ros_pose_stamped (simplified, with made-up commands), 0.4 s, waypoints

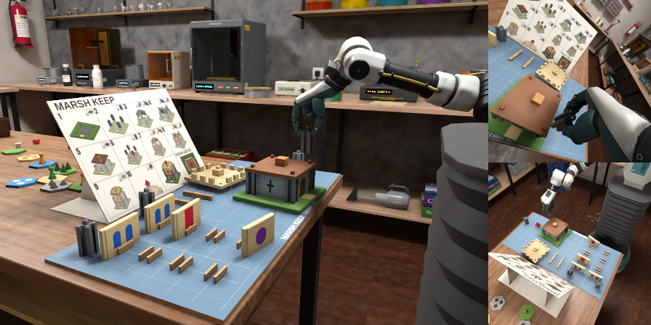R 457 -420 172, 1 -2 -100, 99 -15 1, 18, tips 15 31 124, 23 64 125, 6 63 126, -10 42 56, -22 42 51. Base. Camera 184 507 357, 43 -86 -27, -90 -44 0
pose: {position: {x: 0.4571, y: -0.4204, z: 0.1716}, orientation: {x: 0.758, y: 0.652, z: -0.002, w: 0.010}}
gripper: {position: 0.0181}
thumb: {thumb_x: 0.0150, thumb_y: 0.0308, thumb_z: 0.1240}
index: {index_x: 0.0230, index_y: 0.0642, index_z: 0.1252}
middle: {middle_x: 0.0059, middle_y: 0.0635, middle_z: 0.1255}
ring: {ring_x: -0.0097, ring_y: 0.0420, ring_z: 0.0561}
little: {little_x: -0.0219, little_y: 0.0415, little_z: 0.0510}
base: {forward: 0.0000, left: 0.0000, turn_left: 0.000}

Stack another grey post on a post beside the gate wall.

pose: {position: {x: 0.4424, y: -0.4005, z: 0.1629}, orientation: {x: 0.737, y: 0.675, z: 0.002, w: 0.002}}
gripper: {position: 0.0037}
thumb: {thumb_x: 0.0168, thumb_y: 0.0515, thumb_z: 0.1165}
index: {index_x: 0.0218, index_y: 0.0542, index_z: 0.1222}
middle: {middle_x: 0.0055, middle_y: 0.0527, middle_z: 0.1214}
ring: {ring_x: -0.0098, ring_y: 0.0422, ring_z: 0.0560}
little: {little_x: -0.0216, little_y: 0.0415, little_z: 0.0509}
base: {forward: 0.0000, left: -0.0002, turn_left: 0.000}
